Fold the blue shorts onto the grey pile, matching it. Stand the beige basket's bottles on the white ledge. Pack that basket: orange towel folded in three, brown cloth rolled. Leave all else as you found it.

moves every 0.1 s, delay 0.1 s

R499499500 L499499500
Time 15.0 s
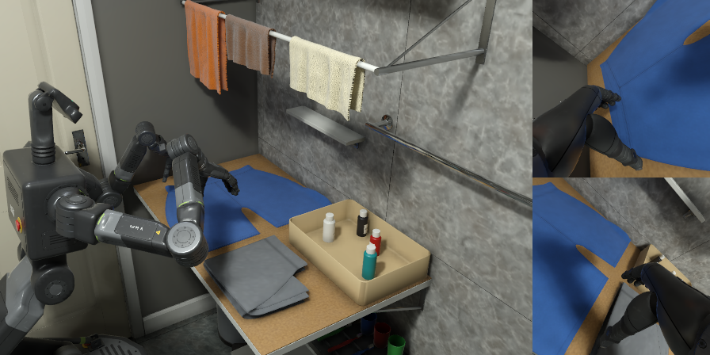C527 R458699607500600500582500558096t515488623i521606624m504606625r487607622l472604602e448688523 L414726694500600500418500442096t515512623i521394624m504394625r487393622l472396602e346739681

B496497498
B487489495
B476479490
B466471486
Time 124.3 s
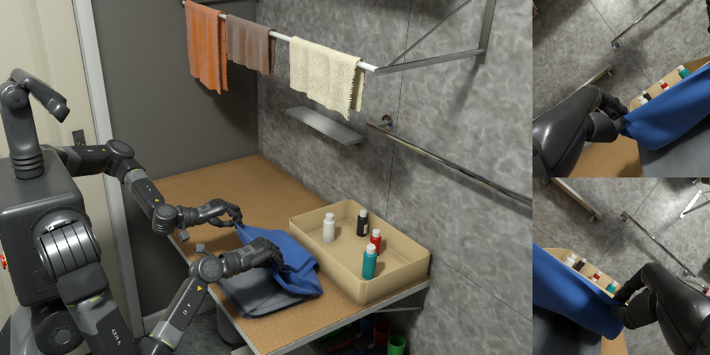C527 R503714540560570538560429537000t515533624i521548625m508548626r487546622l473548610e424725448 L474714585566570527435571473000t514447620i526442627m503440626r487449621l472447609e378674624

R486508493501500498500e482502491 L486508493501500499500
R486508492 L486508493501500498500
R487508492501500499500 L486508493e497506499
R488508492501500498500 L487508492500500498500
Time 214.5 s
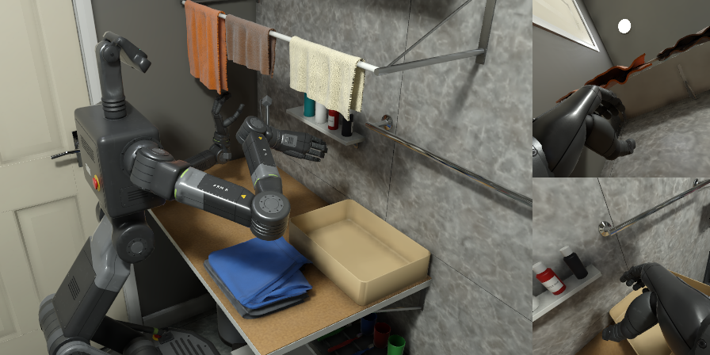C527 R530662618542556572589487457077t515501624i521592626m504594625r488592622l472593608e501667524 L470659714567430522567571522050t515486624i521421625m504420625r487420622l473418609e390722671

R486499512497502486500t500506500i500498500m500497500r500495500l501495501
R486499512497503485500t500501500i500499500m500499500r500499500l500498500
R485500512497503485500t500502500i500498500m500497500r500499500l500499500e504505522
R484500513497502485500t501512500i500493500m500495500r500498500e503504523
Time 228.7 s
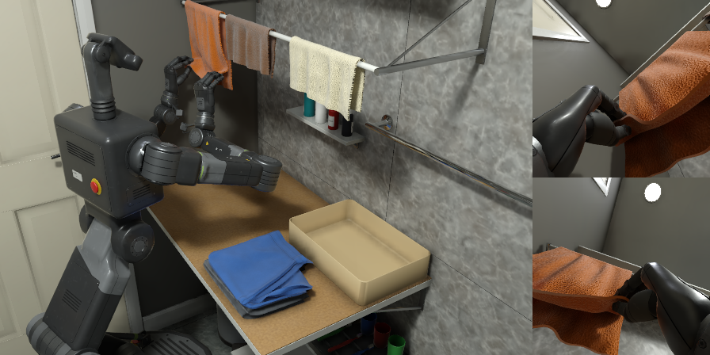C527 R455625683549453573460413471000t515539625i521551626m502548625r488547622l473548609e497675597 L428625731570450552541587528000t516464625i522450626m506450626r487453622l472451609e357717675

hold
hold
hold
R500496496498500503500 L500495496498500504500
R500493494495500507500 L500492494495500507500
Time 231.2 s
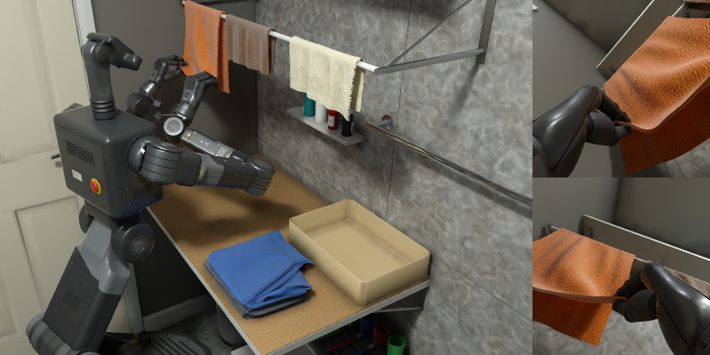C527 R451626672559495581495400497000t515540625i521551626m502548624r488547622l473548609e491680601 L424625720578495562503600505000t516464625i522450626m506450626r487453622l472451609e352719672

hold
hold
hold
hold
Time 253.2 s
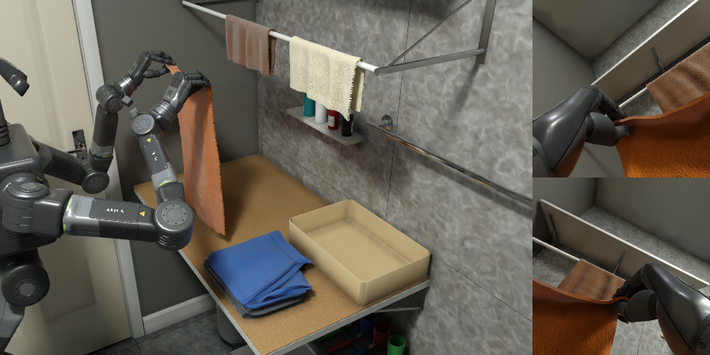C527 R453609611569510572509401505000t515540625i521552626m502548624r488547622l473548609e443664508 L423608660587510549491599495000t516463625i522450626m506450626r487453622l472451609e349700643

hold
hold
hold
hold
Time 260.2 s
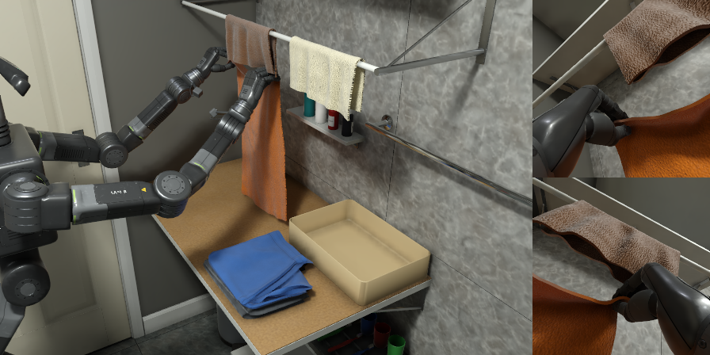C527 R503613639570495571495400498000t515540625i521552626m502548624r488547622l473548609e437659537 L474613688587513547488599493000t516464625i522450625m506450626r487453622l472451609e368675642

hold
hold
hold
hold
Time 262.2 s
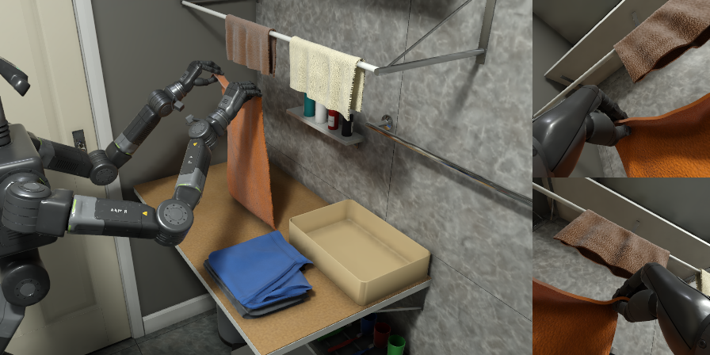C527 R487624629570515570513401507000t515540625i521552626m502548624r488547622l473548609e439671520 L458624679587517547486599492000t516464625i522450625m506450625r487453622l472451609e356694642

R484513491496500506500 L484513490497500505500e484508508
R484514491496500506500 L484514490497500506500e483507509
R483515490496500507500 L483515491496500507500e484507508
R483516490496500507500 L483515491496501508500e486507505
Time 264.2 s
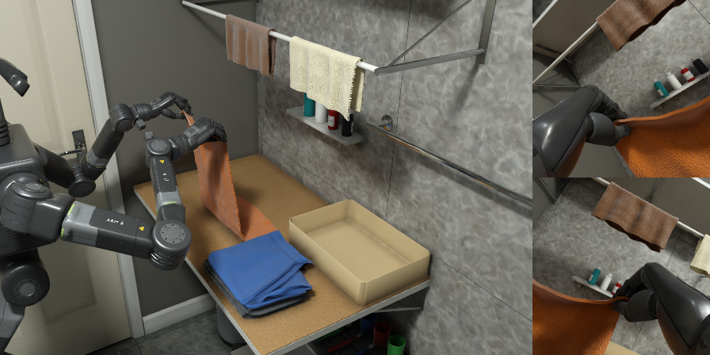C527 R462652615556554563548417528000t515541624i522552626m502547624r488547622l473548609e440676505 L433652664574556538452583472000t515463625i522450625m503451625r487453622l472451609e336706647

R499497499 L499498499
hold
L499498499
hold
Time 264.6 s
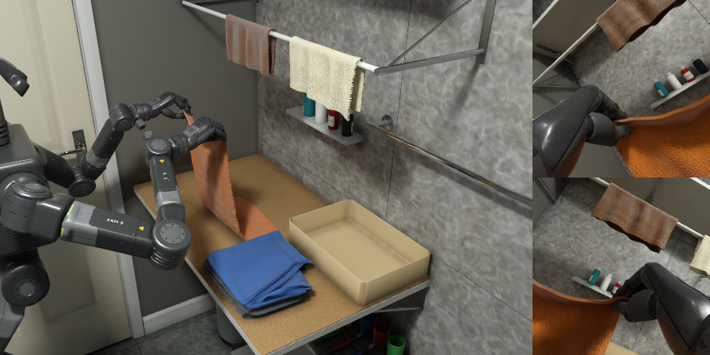C527 R462652615556554563548417528000t515541624i522552626m502547624r488547622l473548609e440675505 L433652664574556538452583472000t515463625i522450625m503451625r487453622l472451609e336706647

hold
hold
hold
hold
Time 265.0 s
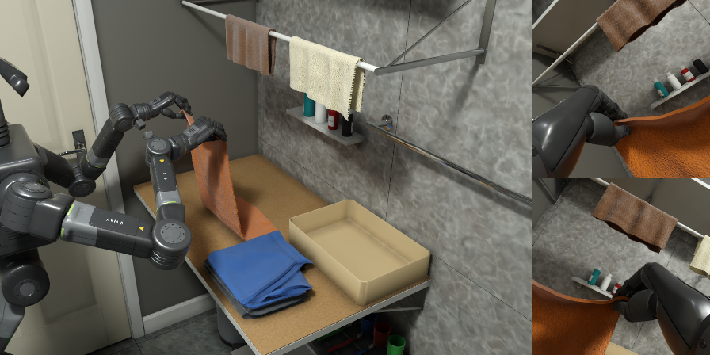C527 R462652615556554563548417528000t515541624i522552626m502547624r488547622l473548609e440675505 L433652664574556538452583472000t515463625i522450625m503451625r487453622l472451609e336706647

hold
R492506495498500503500 L493506495499500503500
R486514492496500506500 L486513492497500506500
R482518490496500508500 L482517490496500508500
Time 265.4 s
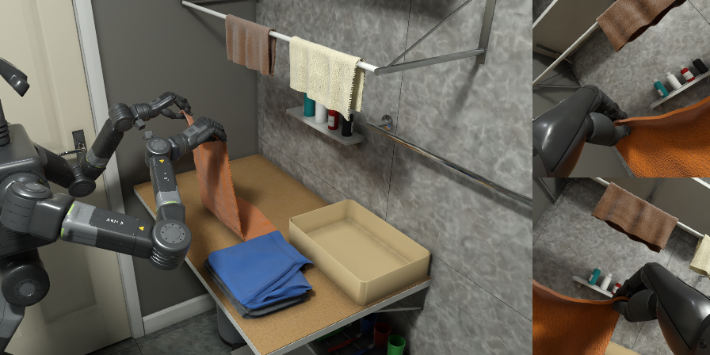C527 R461653614556555562549418529000t515541624i522552626m502547624r488547622l473548609e440676505 L432653663573557538451582471000t515463625i522450625m503451625r487453622l472451609e335706647

R483517490496500508500e499502495 L482517490495500508500
R483517490495500508500 L483517490495500508500
R484517490495500508500 L484518490496500508500
R484518490495500508500 L484518491496500508500
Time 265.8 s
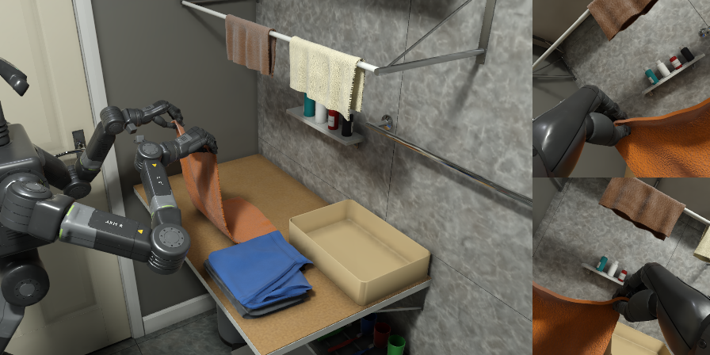C527 R454661610549565559558426534000t515541624i522552626m502547624r488547622l473548609e439677503 L425661659566567534442574466000t515463625i522450625m503451625r487453622l472451609e331708646

R484517491496500507500 L484517491496500508500
R484517491496500507500 L484516491495500508500
R484517491496500508500 L485517491496500508500
R485516491495500508500e499502498 L485517490496500507500
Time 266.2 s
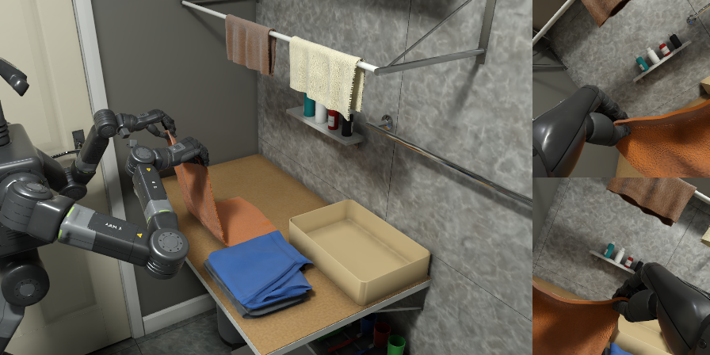C527 R447669606541573554565435538000t515541624i522552626m502547624r488547622l473548609e438680502 L418669656558576530435565462000t515463625i522450625m503451625r487453622l472451609e328710646

R484517491495500507500e499502498 L485517490496500507500
R484516491496500506500 L484516491496500507500
R484516491496500507500 L485516492496500507500
R485516491496500507500 L485516491496500507500
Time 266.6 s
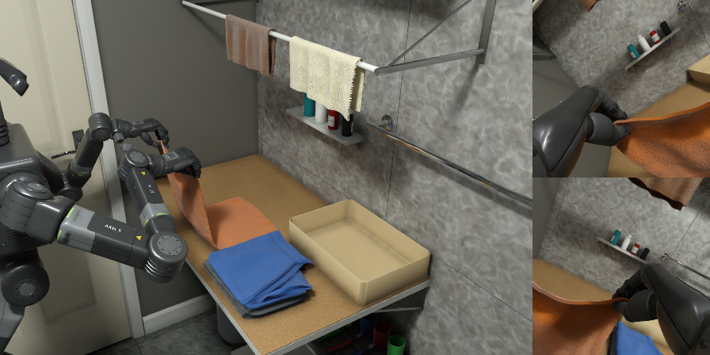C527 R441676602534580550571444542000t515541624i522552626m502547624r488547622l473548609e437682501 L412677652550583525429556458000t515463625i522450625m503451625r487453622l472451609e324712645

R485516491496500507500 L485516491496500507500
R486516492496500506500 L485516492496500507500
R486516492496500506500 L486516492496500507500
R487517493496500506500 L488516493497500506500
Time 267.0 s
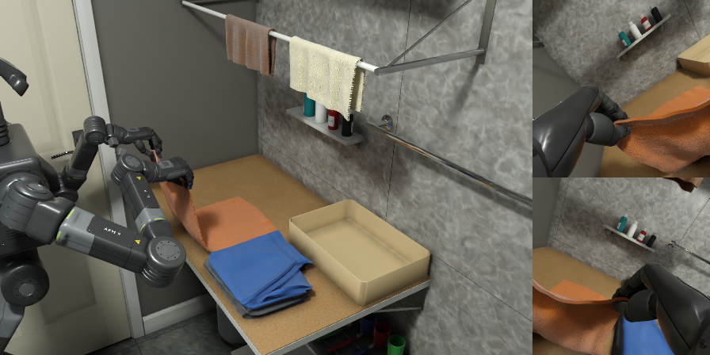C527 R434684599526585545576453545000t515541624i522552626m502547624r488547622l473548609e436685500 L406684648542589520424546455000t515463625i522450625m503451625r487453622l472451609e320714643

R489517493497500506500e498504497 L489516493497500506500
R490517494497500506500 L490517494497500506500e491502500
R491517494496500507500 L491518494496500507500
R492518495496500507500 L492518495496500506500
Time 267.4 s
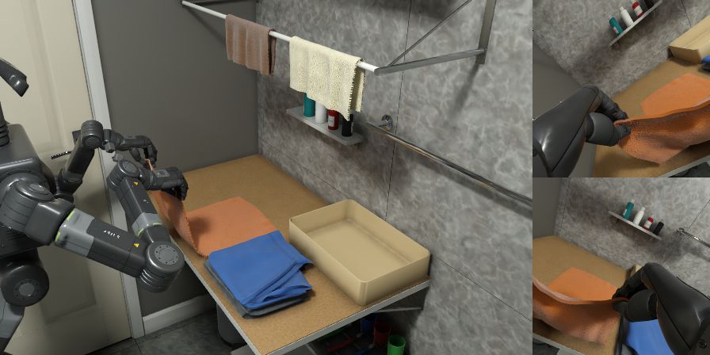C527 R429691596518589541580462547000t515541624i522552626m502547624r488547622l473548609e435687499 L401692645534593516420537453000t515463625i522450625m503451625r487453622l472451609e316716642

R493519496496500506500 L493519496496500506500
R494520496496500506500 L493520497497500506500
R495519497497500505500 L494518497497500506500
R497512498498500503500 L497512497
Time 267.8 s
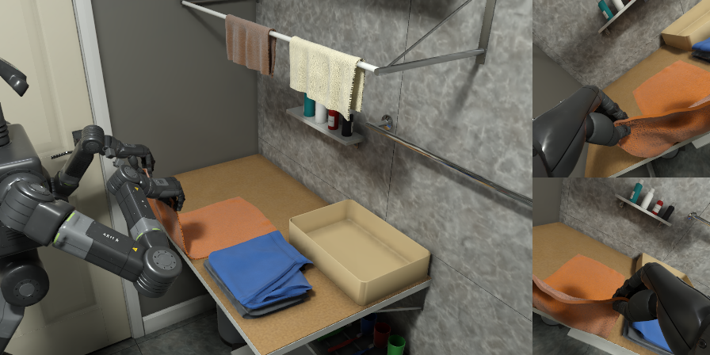C527 R426701594509593535583474549000t515541624i522552626m502547624r488547622l473548609e432691497 L397701643525596510417527451000t515463625i522450625m503451625r487453622l472451609e312717640

hold
hold
hold
hold
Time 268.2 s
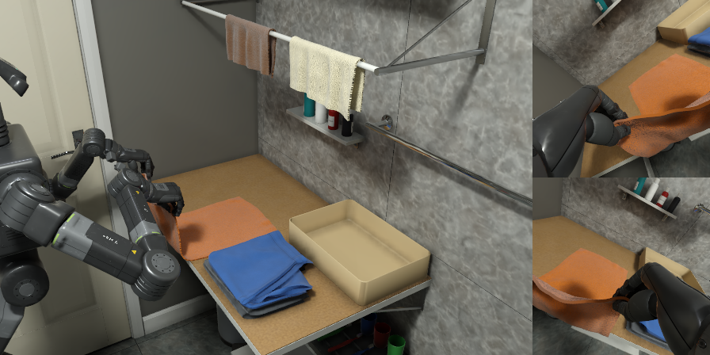C527 R425703593507594534584476549000t515541624i522552626m502547624r488547622l473548609e432691497 L397703642523597509416525451000t515463625i522450625m503451625r487453622l472451609e311718640

hold
R500500500 L500500501
hold
hold
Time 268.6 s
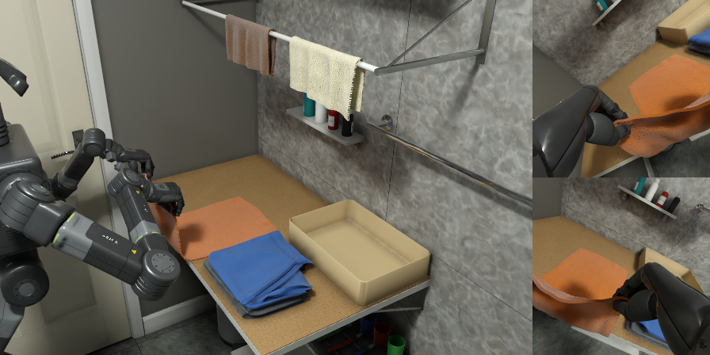C527 R425703593507594534584476549000t515541624i522552626m502547624r488547622l473548609e432691497 L397703643523597509416525451000t515463625i522450625m503451625r487453622l472451609e311718640

L500499499
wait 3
R501506498499500501500 L501505499499500502500
R503512497497500502500 L502512498498500503500
R504515497496500503500 L503515497498500503500
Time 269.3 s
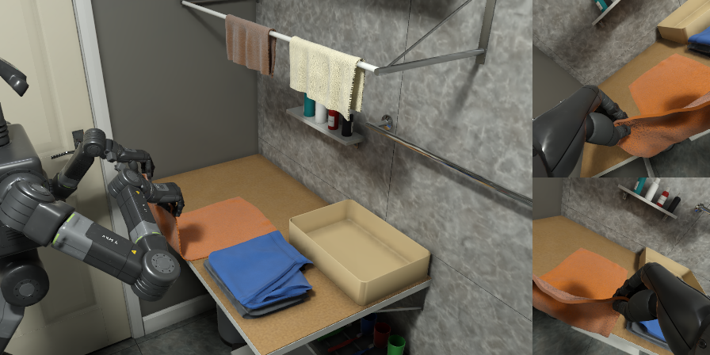C527 R426704593507594533584476549000t515541624i522552626m502547624r488547622l473548609e432692496 L397704643522597509416523451000t515463625i522450625m503451625r487453622l472451609e311718640

R503513498497501503500 L504514497498500503500
R504513498497501502500 L504512498498500504500
R505512499496500502500 L506511499498500504500
R509511501496500503500e502496501 L509511501498500504500
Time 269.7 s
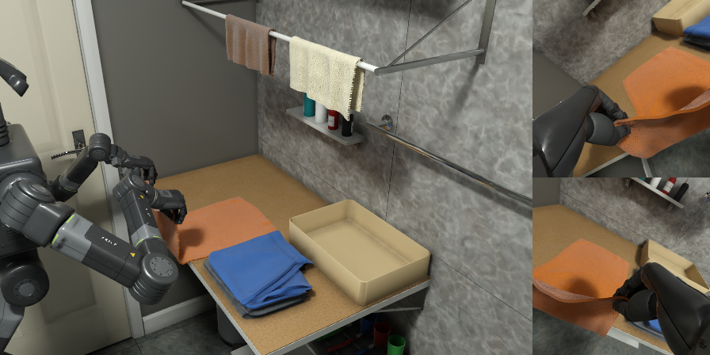C527 R427710592504596529585482549000t515541624i522552626m502547624r488547622l473548609e431693495 L398710642517598506415518450000t515463625i522450625m503451625r487453622l472451609e311719638

R513510504496500503500e503495503 L513511503498500504500
R517510506496500503500e503495505 L517510506498500504500
R518510508495500503500 L519510507498500504500
R518511508496501503500 L519511507498500504500
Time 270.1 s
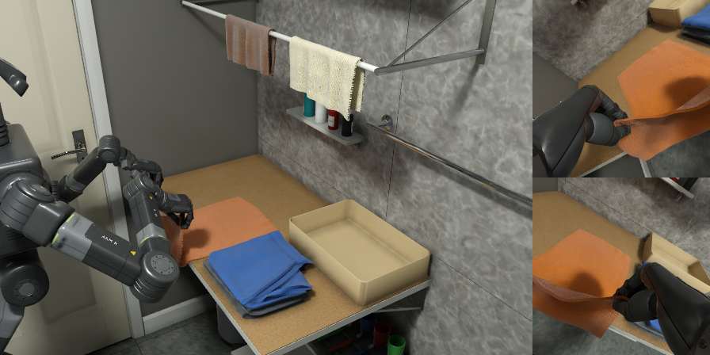C527 R432715593500597523586489550000t515541624i522552626m502547624r488547622l473548609e432691496 L403715643511599503414511450000t515463625i522450625m503451625r487453622l472451609e315718638

R517512507496501503500 L517512507498500503500
R516513506496500503500 L516513507498500503500
R515513506497500502500 L515513506498500503500
R515514506497500502500 L515514506498500503500
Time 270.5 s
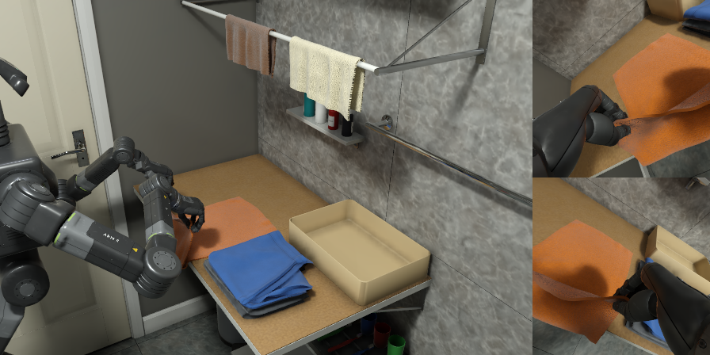C527 R439721596495599516586496550000t515541624i522552626m502547624r488547622l473548609e432691499 L411721646506600499414505450000t515463625i522450625m503451625r487453622l472451609e321717638

R514514506497500503500 L514514506498500503500
R513514506497500503500 L513514506498500503500
R512514506497500503500 L512514505498500503500
R510514505497500502500 L510514505498500503500
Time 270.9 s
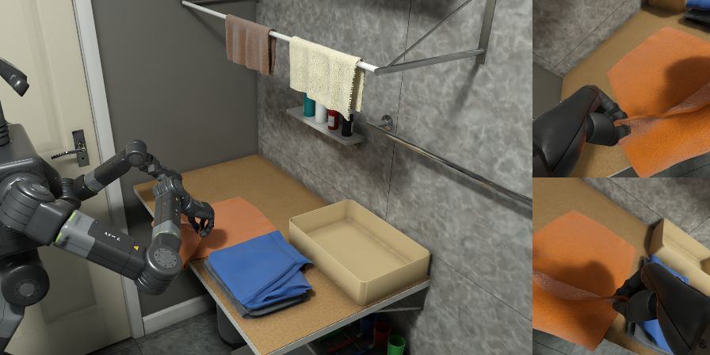C527 R445727599491599512586502550000t515541624i522552626m502547624r488547622l473548609e432691502 L417727648501600496414499450000t515463625i522451625m503451625r487453622l472451609e326716638

R509514505497500502500 L509515505498500504500
R508513504497500502500 L508514504498500503500
R508513504497500503500 L508513504499500503500
R507513504498500503500e501498508 L507513503499500503500
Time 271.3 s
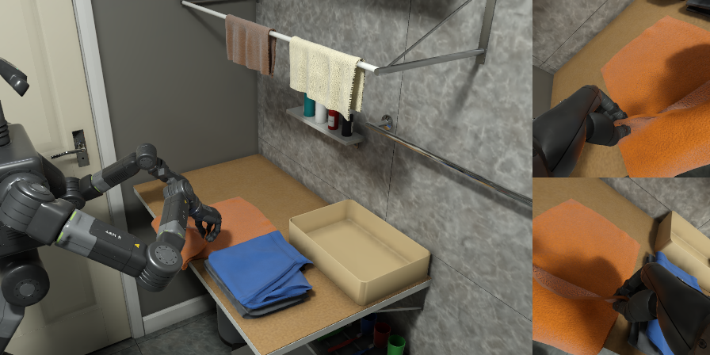C527 R450734602487599507586508550000t515541624i522552626m502547624r488547622l473548609e432692507 L421734651495600492414492450000t515463625i522451625m503451625r487453622l472451609e331715637

R506513503498500502500 L506512503499500503500
R506513503497500502500 L506512503498500502500
R505512503 L505512503498500502500
R503507502499500501500
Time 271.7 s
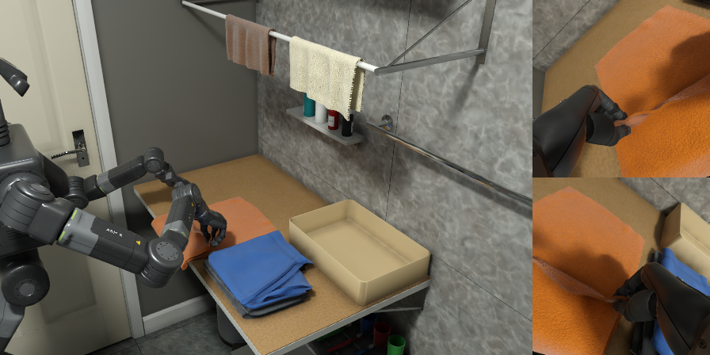C527 R452739603484599503586513550000t515541624i522552626m502547624r488547622l473548609e432692509 L424739652491599491414488450000t515463625i522451625m503451625r487453622l472451609e333714637

L500502500
hold
L499499499
hold
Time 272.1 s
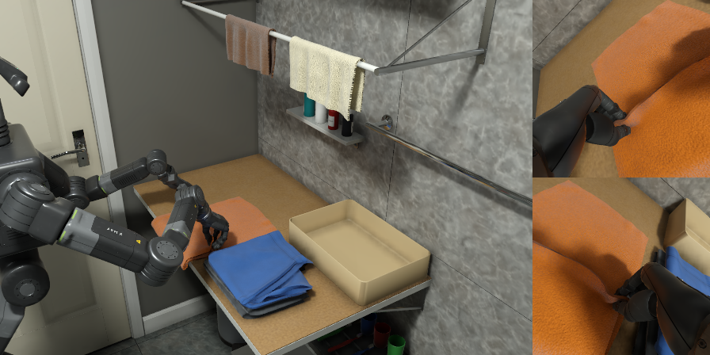C527 R453741603483598502585514550000t515541624i522552626m502547624r488547622l473548609e431692511 L424742653490599490414486450000t515463625i522451625m503451625r487453622l472451609e334714637

hold
R502500501 L502500501500500501500
R504501502499500501500 L505501503
R506501503 L506501503500500501500
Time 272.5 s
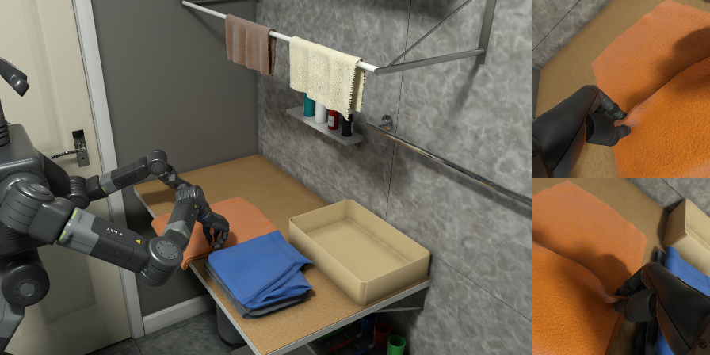C527 R454742604482598502585515550000t515541624i522552626m502547624r488547622l473548609e431692511 L425742653489599490414485450000t515463625i522451625m503451625r487453622l472451609e335713637

R505501503 L505501503
R503500502 L503500502
R501499501500500500500
L499498499500500500500
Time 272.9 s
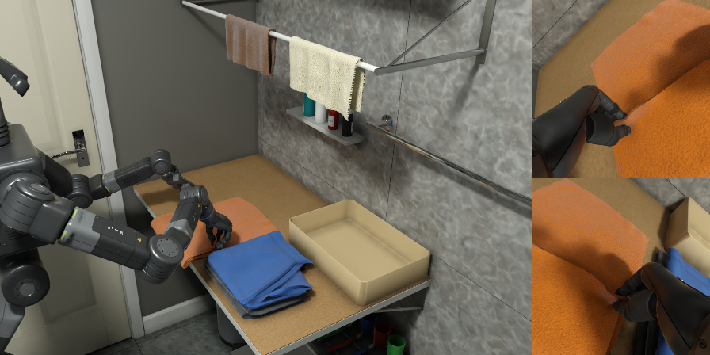C527 R456743605482598501585515550000t515541624i522552626m502547624r488547622l473548609e431692513 L427743654488599489415485450000t515463625i522451625m503451625r487453622l472451609e337712637

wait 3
Rt504532483i497477489l500501500 Lt504464482
Rt502520490i498488495m502500499r500504500l498508501 Lt503477489i498508496m501499498r499492501l498493501
Rt500494499i500509500m501518502r498521502l497518502 Lt500503499i500488501m500485501r499481501l497481502
Rt500475500i499521500m500525502r498532502l499529500 Lt500521500i500474501m500475501r498467501l499474501
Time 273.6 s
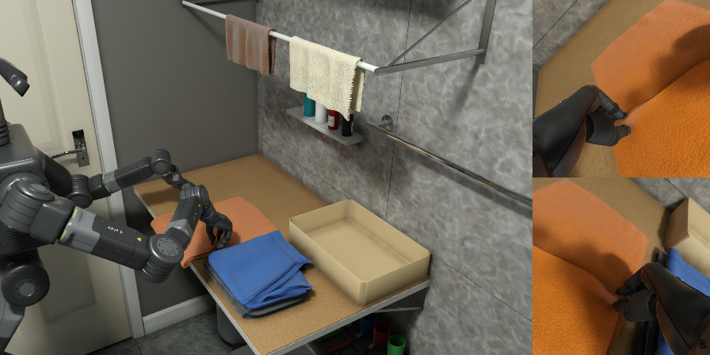C527 R456743605482598501585515550000t515541624i521553626m503548624r488549622l472553610e431691513 L427742654488599489415485450000t515462625i522449626m503449625r487449622l471448610e337712637

Rt500471500i500525498m501526501r500524500l501522500 Lt500526500i499476500m501478500r501478500l502475499
Rr502511498 Lt500523500i498483499r502490499
Rt500491500i500510499m501510499r501506498l502507499 Lt500509500i499491499m501491500r502495498l502492498
Ri500503500 Lt500502500
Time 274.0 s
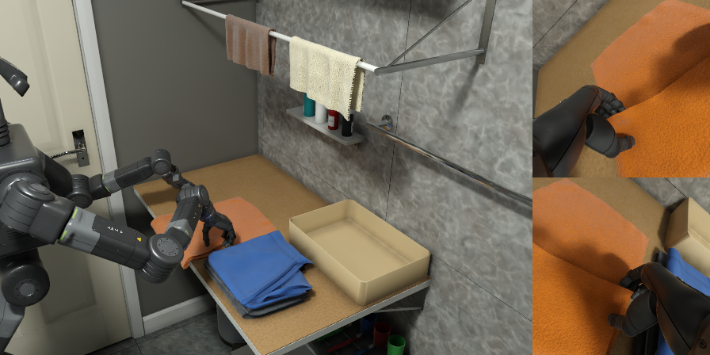C527 R456743605482598501585515550048t515514624i521578625m504576625r488576622l472578611e431691513 L427743654488599489415485450046t515486624i521424626m504425625r487424622l472420610e337712637

hold
Rr500501500l500501499 Lt500499500
hold
hold
hold
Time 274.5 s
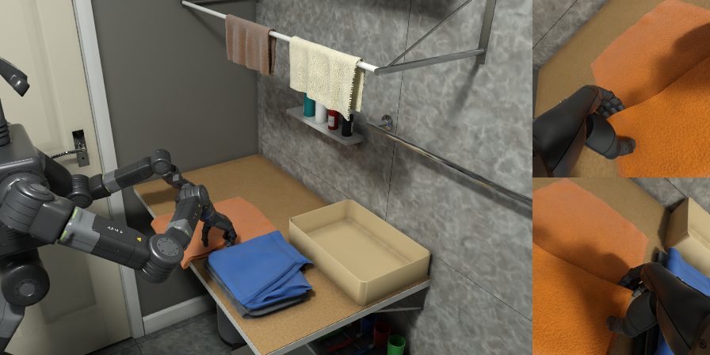C527 R456743605482598501585515550051t515514624i521580625m504580625r487580622l473581609e431691513 L427742654488599489415485450050t515486625i521421626m504420626r488420621l472418609e337712637

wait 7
R503497501 L503497502
R506495503 L507495504
R509493505501500499500 L510493505500500499500
R510492506 L510493505501500498500
